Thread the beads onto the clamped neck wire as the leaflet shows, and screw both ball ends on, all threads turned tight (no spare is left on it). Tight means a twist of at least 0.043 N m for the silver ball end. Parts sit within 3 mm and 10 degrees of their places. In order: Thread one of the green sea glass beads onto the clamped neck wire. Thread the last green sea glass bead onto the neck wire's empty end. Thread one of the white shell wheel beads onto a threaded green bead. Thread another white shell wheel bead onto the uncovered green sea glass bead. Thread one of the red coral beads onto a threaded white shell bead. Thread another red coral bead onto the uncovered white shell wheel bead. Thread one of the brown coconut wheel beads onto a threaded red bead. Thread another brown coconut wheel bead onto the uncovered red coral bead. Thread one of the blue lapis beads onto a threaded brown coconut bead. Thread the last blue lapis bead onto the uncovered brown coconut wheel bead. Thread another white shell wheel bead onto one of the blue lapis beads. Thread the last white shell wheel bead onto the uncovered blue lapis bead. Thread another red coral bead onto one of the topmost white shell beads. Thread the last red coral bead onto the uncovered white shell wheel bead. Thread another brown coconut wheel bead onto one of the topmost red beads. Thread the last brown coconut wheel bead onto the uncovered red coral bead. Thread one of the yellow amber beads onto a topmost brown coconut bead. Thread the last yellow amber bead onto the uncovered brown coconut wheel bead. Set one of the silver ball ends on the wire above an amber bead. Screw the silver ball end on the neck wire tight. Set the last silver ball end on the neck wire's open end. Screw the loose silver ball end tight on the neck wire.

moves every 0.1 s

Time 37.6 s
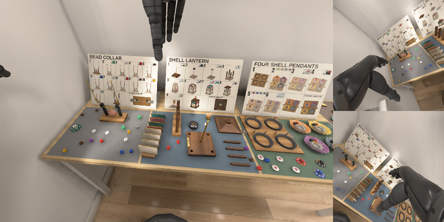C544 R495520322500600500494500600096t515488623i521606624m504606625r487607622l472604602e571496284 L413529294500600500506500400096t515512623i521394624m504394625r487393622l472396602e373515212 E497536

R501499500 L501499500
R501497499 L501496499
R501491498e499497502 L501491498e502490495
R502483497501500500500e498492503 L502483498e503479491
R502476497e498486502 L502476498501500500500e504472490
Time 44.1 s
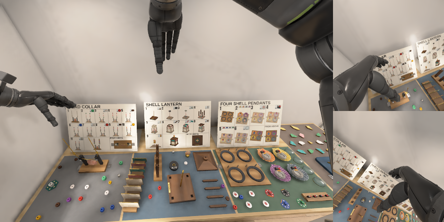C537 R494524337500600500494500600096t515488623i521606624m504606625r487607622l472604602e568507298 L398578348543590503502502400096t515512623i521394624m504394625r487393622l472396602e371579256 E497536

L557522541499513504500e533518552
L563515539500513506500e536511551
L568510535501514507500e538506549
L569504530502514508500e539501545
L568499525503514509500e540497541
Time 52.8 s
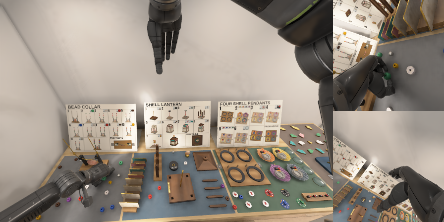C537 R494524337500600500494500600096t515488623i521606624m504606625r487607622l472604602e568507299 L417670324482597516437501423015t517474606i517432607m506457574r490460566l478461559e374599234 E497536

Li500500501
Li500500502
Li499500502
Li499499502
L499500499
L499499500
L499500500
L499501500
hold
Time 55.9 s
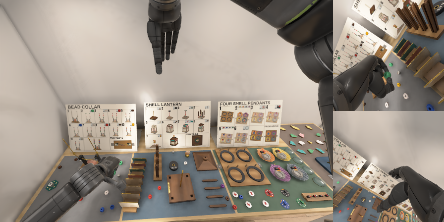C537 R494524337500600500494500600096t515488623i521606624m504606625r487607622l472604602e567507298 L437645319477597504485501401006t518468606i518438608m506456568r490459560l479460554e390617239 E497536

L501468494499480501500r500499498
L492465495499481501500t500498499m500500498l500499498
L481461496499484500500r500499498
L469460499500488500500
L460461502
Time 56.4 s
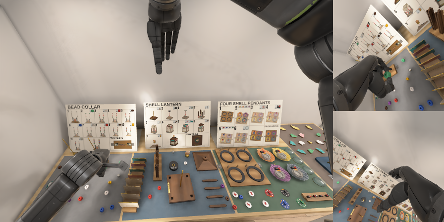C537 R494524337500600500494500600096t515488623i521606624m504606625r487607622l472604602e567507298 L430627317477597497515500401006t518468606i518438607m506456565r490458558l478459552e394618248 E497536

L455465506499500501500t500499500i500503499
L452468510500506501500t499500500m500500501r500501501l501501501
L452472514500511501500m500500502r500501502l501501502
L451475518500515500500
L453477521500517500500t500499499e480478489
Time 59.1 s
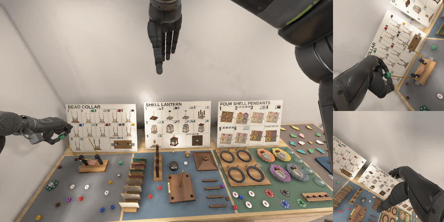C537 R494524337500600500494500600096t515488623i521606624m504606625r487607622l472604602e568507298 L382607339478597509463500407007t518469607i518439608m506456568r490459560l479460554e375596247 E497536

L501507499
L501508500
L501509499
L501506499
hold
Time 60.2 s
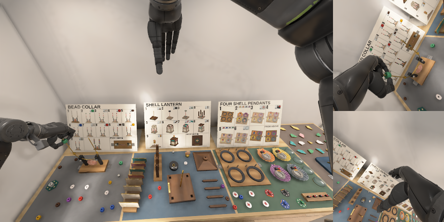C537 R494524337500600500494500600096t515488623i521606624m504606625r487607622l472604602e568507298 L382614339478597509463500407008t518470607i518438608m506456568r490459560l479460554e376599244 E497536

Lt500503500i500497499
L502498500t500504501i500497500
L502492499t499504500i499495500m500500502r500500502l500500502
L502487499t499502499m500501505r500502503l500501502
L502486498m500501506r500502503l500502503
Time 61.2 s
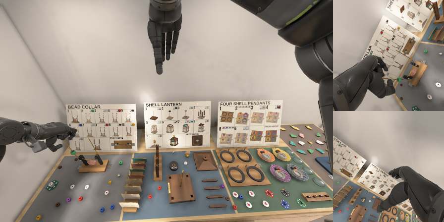C537 R494524337500600500494500600096t515488623i521606624m504606625r487607622l472604602e568507298 L392608331480598508463500407015t517474606i517431608m506457574r490460565l479461559e376599242 E497536

L545504472498499496500l500500501
L547512477498498496500
L547520484498497495500
L544527491498497495500
L541534498498497495500
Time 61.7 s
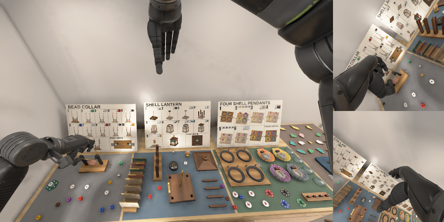C537 R494524337500600500494500600096t515488623i521606624m504606625r487607622l472604602e568507298 L415617323487599505467500406015t517474606i517431608m506457574r490460566l479461560e381607239 E497536

L537539505498498495500
L532543512498498495500
L527544517498499495500
L522544521499499496500
L518544523500500497500
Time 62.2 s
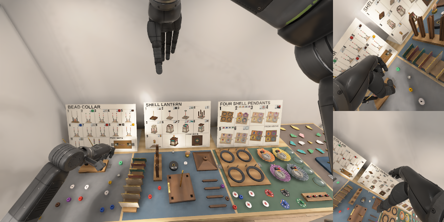C537 R494524337500600500494500600096t515488623i521606624m504606625r487607622l472604602e567507298 L429640330495600501470499405015t517474606i517431608m506457574r490460566l479461560e392618241 E497536

L514543525500501497500e523516508
L510540525500501497500
L507534522500501498500
L504528518500501498500
L502520513500501499500
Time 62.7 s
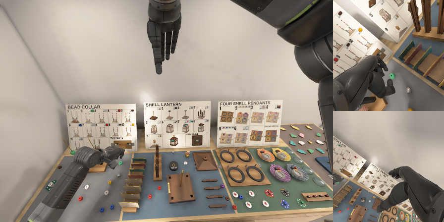C537 R494524337500600500494500600096t515488623i521606624m504606625r487607622l472604602e567507298 L433659342500600500468500405015t517474606i517431608m506457574r490460566l479461560e401624246 E497536

L500515508
L499509506501501500500
L499506504
hold
hold
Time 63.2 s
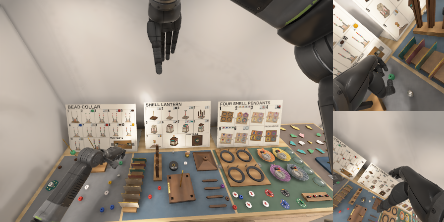C537 R494524337500600500494500600096t515488623i521606624m504606625r487607622l472604602e567507298 L433663344500600500467500406015t517474606i517431608m506457574r490460566l479461560e403625248 E497536

L501499499
hold
L500500499
L500504500
L501510500
L501513500
L501513500
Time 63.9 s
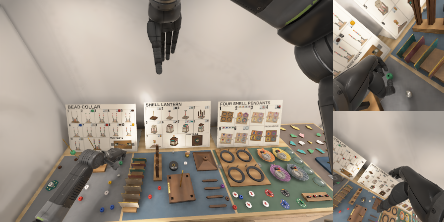C537 R494524337500600500494500600096t515488623i521606624m504606625r487607622l472604602e567507298 L433667344500600500467500406015t517474606i517431608m506457574r490460566l479461560e404625247 E497536

L501509500
L501505499
L501502499
hold
L501501499i500501500
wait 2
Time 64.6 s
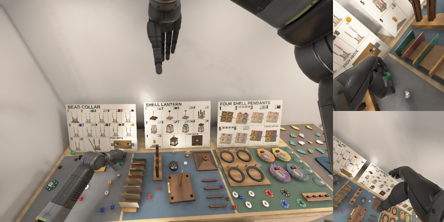C537 R494524337500600500494500600096t515488623i521606624m504606625r487607622l472604602e567507298 L433670345500600500467500406015t517474606i517432607m506457574r490460566l479461560e404626247 E497536

Lt500495500i500505500
hold
hold
Li501504501
Li501504501
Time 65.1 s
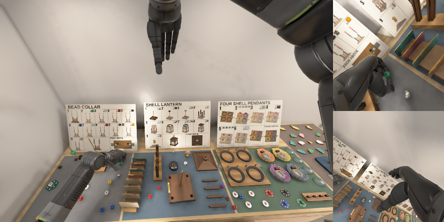C537 R494524337500600500494500600096t515488623i521606624m504606625r487607622l472604602e567507298 L433670345500600500467500406008t517470606i518437607m506457574r490460566l479461560e404626247 E497536

Lt501498500
Lt501501499i500501499
Lt501498498i500502498m500500498r500499498l500499498
L500498498m500500497r500500497l501500497
L500491499t500496499i500503499m500500497
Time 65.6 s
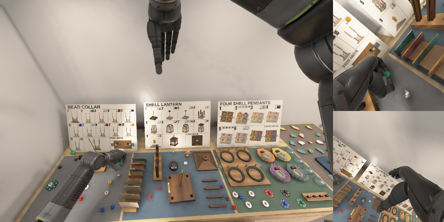C537 R494524337500600500494500600096t515488623i521606624m504606625r487607622l472604602e567507298 L433670344500600500467500406007t518469605i518438607m506457572r490460564l478461558e404626247 E497536

L502479498500499500500m500500497r500500497l501499497
L505466495500497500500i500504500m500500497r500500497l501500497
L506456491500496500500i501504499m500500497
L507450487500496500500m500500497r500500497l500500498
L507448484500497500500
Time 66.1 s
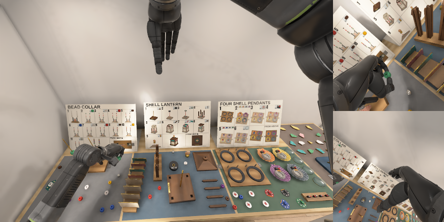C537 R494524337500600500494500600096t515488623i521606624m504606625r487607622l472604602e567507298 L435650340500600500472500404006t518468606i518438608m506457567r490460560l479460554e402624247 E497536

L506448482500497500500m500499497r500499498l500499498
L503447481
L499448482499500500500e491490511
L493447485499502500500i500505498r500499499l500499499
L486449489499503500500
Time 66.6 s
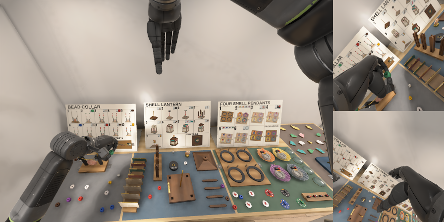C537 R494524337500600500494500600096t515488623i521606624m504606625r487607622l472604602e567507298 L434624332500600500473501404006t518468606i518438608m506456565r490459558l479459552e397619251 E497536

L477451496500505500500
L469456504500506500500r500498499
L466464511499505500500
L466473515499504500500
L471482516500504500500
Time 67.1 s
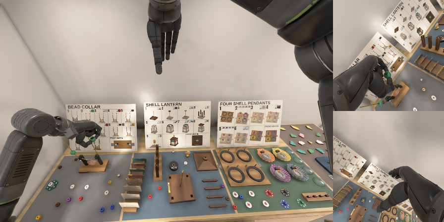C537 R494524337500600500494500600096t515488623i521606624m504606625r487607622l472604602e567507298 L418606336500600500465500406006t518468606i518438608m506456565r490457557l478459552e388608258 E497536

L476488515
L483492511
L489495507
L495498504
hold
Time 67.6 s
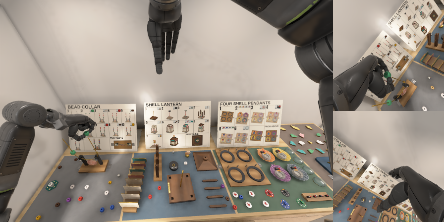C537 R494524337500600500494500600096t515488623i521606624m504606625r487607622l472604602e568507298 L411604341500600500463500407006t518468606i518438608m506456565r490457557l478459552e386604261 E497536

hold
L501498499
L501498499500501500500
hold
L501499499
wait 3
Lt499498499i501505498
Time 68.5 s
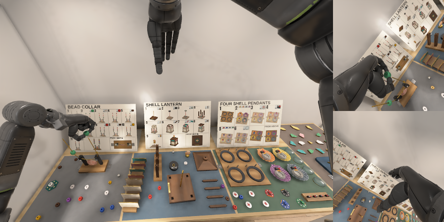C537 R494524337500600500494500600096t515488623i521606624m504606625r487607622l472604602e568507298 L411603341500600500463500407006t518468606i518438608m506456565r490457557l478459552e386604261 E497536

hold
hold
L501504498
L500508498
L500508498
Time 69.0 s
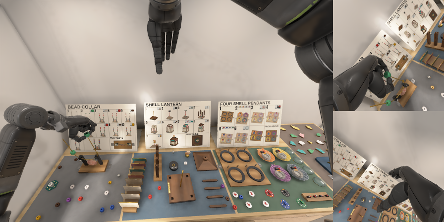C537 R494524337500600500494500600096t515488623i521606624m504606625r487607622l472604602e568507298 L410606340500600500463500407006t517468606i518438608m506456565r490457557l478459552e386604260 E497536

L501506499
L501506499
L502508499e504507496
L501512499
L501515499
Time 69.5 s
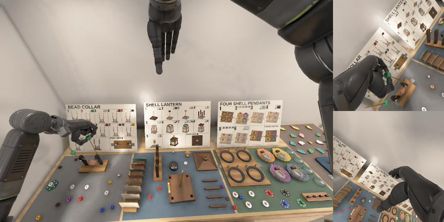C537 R494524337500600500494500600096t515488623i521606624m504606625r487607622l472604602e568507298 L410611340500600500463500407006t517468606i518439608m506456565r490457557l478459552e387607258 E497536

L501511499
hold
L501499499
hold
L501499499i501504498
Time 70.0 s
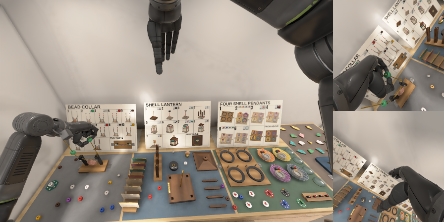C537 R494524337500600500494500600096t515488623i521606624m504606625r487607622l472604602e568507298 L410613340500600500463500407006t517468606i518439608m506456565r490457557l478459552e387608256 E497536

L501502499t500499500i500501500
L501506499t500501500i500499500
L501506499t500502500i500499500
L501504499t500503500i500498499
Lt500503500i500498499
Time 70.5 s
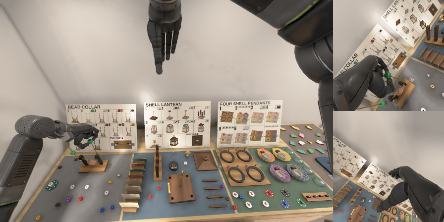C537 R494524337500600500494500600096t515488623i521606624m504606625r487607622l472604602e568507298 L410616340500600500463500407009t517471607i518437608m506456565r490457557l478459552e388609255 E497536

L501497499t499504500i499496500
L501490499t500502500m500501504r500501502l500501502
L501482499m500500506r500500504l500501503
L498474497m500500506r500502506l500501503
L494470493500499501500m500500505r499501504l501502503
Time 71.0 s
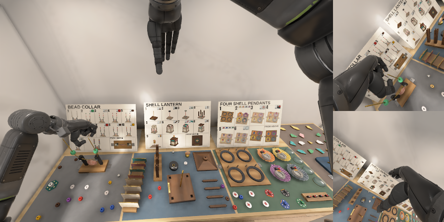C537 R494524337500600500494500600096t515488623i521606624m504606625r487607622l472604602e568507298 L410610340500600500463500407014t517474607i517433608m506456570r490458561l478460554e387607257 E497536

L487475484m500500504l501502503
L480487475500499500500r500500502l501501503
L475506469r500500502e490506466
L473522467r500500502e496513457
L476537470l500500501
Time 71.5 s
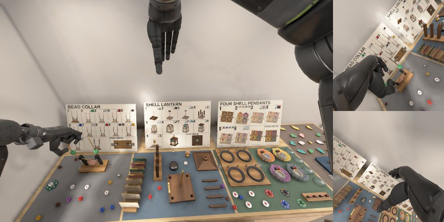C537 R494524337500600500494500600096t515488623i521606624m504606625r487607622l472604602e568507298 L398610326500600500464500407014t517474607i517433608m507456574r490459565l479461558e382607246 E497536

L479543474r500501501l500500501
L482549479500499500500
L484550482
L485552485
L485552486500499501500
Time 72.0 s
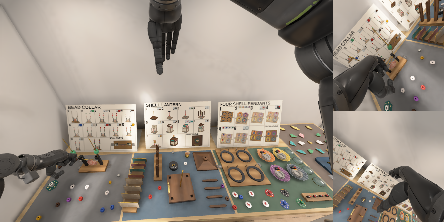C537 R494524337500600500494500600096t515488623i521606624m504606625r487607622l472604602e568507299 L389636317501600500465501406014t517474607i517433608m507456574r490460566l479461559e388616226 E497536

L486552488e517514481
L487548491500499501500
L489542493
L491533495500499500500
L494524497500499500500
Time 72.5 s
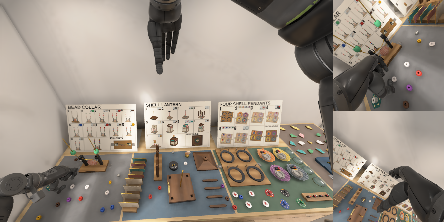C537 R494524337500600500494500600096t515488623i521606624m504606625r487607622l472604602e568507299 L383657313500600500466500406014t517474607i517433608m507456574r490460566l479461559e395621219 E497536

L496517499
L498511501500499501500
L499507503
L499503503
hold
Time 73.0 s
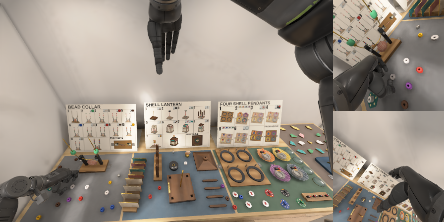C537 R494524337500600500494500600096t515488623i521606624m504606625r487607622l472604602e568507299 L381663314500600500467500406014t517474607i517433608m507456574r490460566l479461559e396622219 E497536

L501499500
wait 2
L502504500
L502510500
L502514500
L501513500
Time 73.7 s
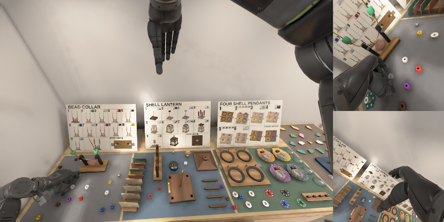C537 R494524337500600500494500600096t515488623i521606624m504606625r487607622l472604602e568507299 L381666314500600500467500406014t517474607i517433608m507456574r490460566l479461559e397623219 E497536

L501509500
L501505500
L501502500
hold
L501501499
hold
Li500499501
hold
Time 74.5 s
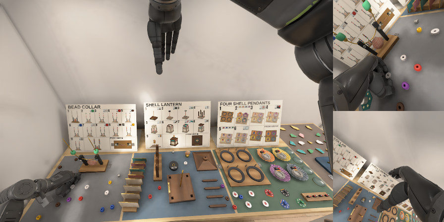C537 R494524337500600500494500600096t515488623i521606624m504606625r487607622l472604602e568507299 L381670314500600500467500406014t517474606i517433607m507456574r490460566l479461559e398623220 E497536

Lt500497500i500502501
Lt500495500i500504501
Li500505500
Li500505500
Lt500498500i500505500
Li500505500
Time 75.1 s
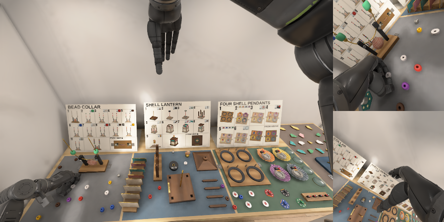C537 R494524337500600500494500600096t515488623i521606624m504606625r487607622l472604602e567507299 L381670314500600501467500406007t517469606i518437607m507456574r490460566l479461559e398623220 E497536

Lt500501500i500500501
Lt500500499i500501499
L501500499t501498498i501502498m500500497r500500497l500499498
L501494499l501500497
L501484500t501497499i501504499m500500497r500500497l501499497
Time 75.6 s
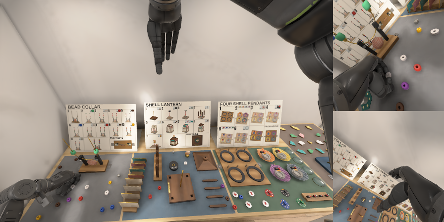C537 R494524337500600500494500600096t515488623i521606624m504606625r487607622l472604602e568507299 L382670314500600500467500406005t518468605i518439607m507456572r490460564l479461557e398623219 E497536

L500469503500499500500m500500497r500500497l501499498
L501457505500498500500m500500497r500500497l500500498e490494505
L503447505500496500500t500497499i500504499m500500497l500500498e489493506
L507444504500495500500m500500497r500499497l500500498e488491507
L509441503500495500500e486489509
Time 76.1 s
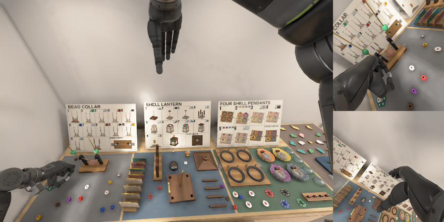C537 R494524337500600500494500600096t515488623i521606624m504606625r487607622l472604602e568507298 L383648315500600500472500404005t518468606i518440608m507456567r490460560l479460554e393620221 E497536

L510441503m500500497l500499499e485487513
L510441504
L509444509m500499498r500499499l500499499
L506446517499502500500
L503448525499504500500
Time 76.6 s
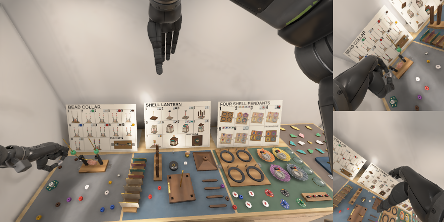C537 R494524337500600500494500600096t515488623i521606624m504606625r487607622l472604602e568507299 L387619320499600500473500404005t518468606i518440608m507455564r490458558l478459552e383611232 E497536

L498459532500506499500
L494470536500507499500
L493483534500506500500
L493490528501504500500
L495497519501503500500
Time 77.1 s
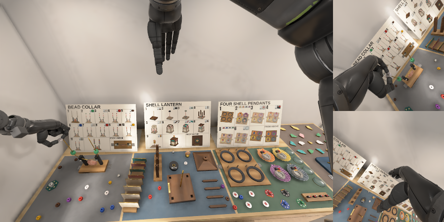C537 R494524337500600500494500600096t515488623i521606624m504606625r487607622l472604602e568507298 L384606336500600499464499407005t518468606i518440608m507455564r490458558l478459552e378599250 E497536

L497500511
L500500504
hold
L501499499
hold
hold
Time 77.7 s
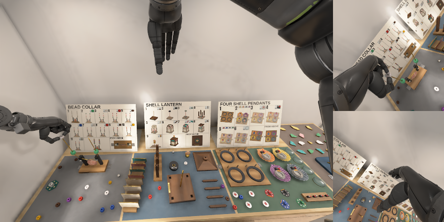C537 R494524337500600500494500600096t515488623i521606624m504606625r487607622l472604602e568507298 L383606339500600500463500407005t518468606i518440608m507455564r490458558l478459552e378598253 E497536

L501501499
L501504499
L501506499
L501508499
L501512499
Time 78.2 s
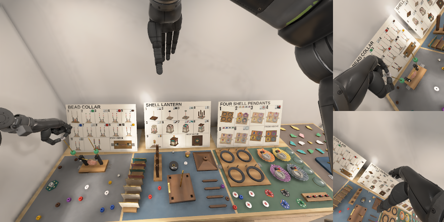C537 R494524337500600500494500600096t515488623i521606624m504606625r487607622l472604602e568507298 L383609339500600500463500407005t518468606i518440608m507455564r490458558l478459552e379599252 E497536

L501515499
L501510499
hold
hold
L501499499
Lt499498499
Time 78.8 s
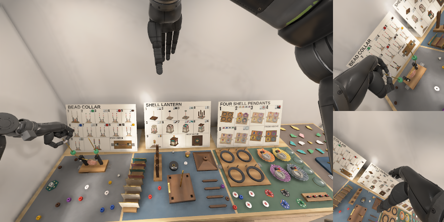C537 R494524337500600500494500600096t515488623i521606624m504606625r487607622l472604602e568507298 L382613339500600500463500407005t518468606i518440608m507455564r490458558l478459552e379601250 E497536

L501503499t500499500i500501500e503505500
L501506499t500501500i500499500
L501506499t501502500
L501503500t500502500i500498500
Lt500503500i500497500
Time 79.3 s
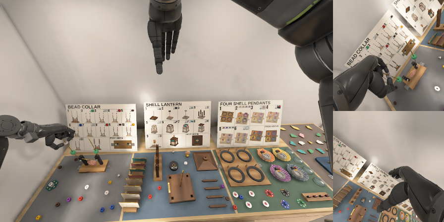C537 R494524337500600500494500600096t515488623i521606624m504606625r487607622l472604602e568507298 L382616339500600500463500407008t518470607i518438608m507455564r490458558l478459552e380603250 E497536

L501498499t499505501i499494500m500500502r500500501l500500501
L501490499t499504500m500501505r500501504
L501484499m500500506l501503503
L501482499t500500499m500500506l501502505
L503485498m500501505r500500502
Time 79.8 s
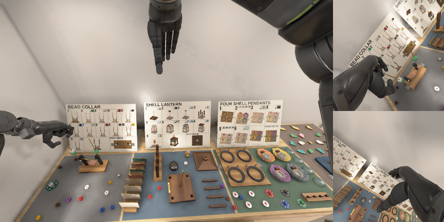C537 R494524337500600500494500600096t515488623i521606624m504606625r487607622l472604602e568507298 L382611339500600500463500407015t517474606i517432608m507456571r490459562l479461556e380601251 E497536

L508489493m500501504r500500502
L516493486500501500500r500500502l500500502
L526498477500504500500r500500502
L534505471500506500500r500500502
L535518470500507500500l500500501
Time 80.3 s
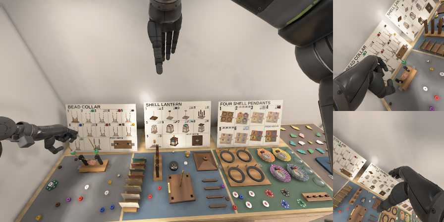C537 R494524337500600500494500600096t515488623i521606624m504606625r487607622l472604602e568507298 L394611329500600500458500409014t517474606i517432608m507457574r490459565l479461559e379603246 E497536

L530531473500508500500r500500502
L521544477500508499500
L513551482500508499500e517524470
L506554485500506500500e518521473
L502554486500505500500
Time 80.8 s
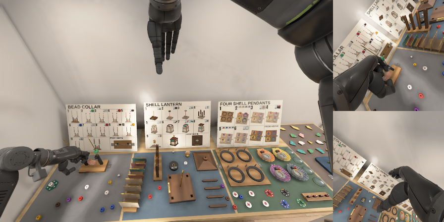C537 R494524337500600500494500600096t515488623i521606624m504606625r487607622l472604602e568507298 L401635320500600500446500416014t517474606i517432608m507457574r490459566l479461560e387615231 E497536

L499553486500503500500
L497550487500502500500
L498544488
L498535489500501501500
L499526491
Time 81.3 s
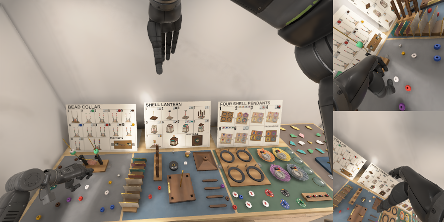C537 R494524337500600500494500600096t515488623i521606624m504606625r487607622l472604602e568507299 L400657314500600500444500417014t517474606i517432608m507457574r490459566l479461560e393620220 E497536

L500518495
L501512499
L500507503
L500503503
hold
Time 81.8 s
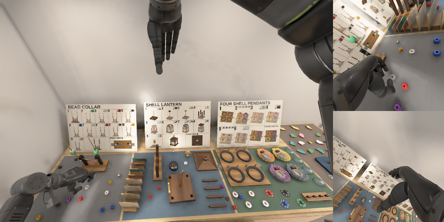C537 R494524337500600500494500600096t515488623i521606624m504606625r487607622l472604602e568507298 L400663313500600500444500417014t517474606i517432608m507457574r490459566l479461560e395621219 E497536

hold
hold
L501504500
L502510499
L502514499
L501514500
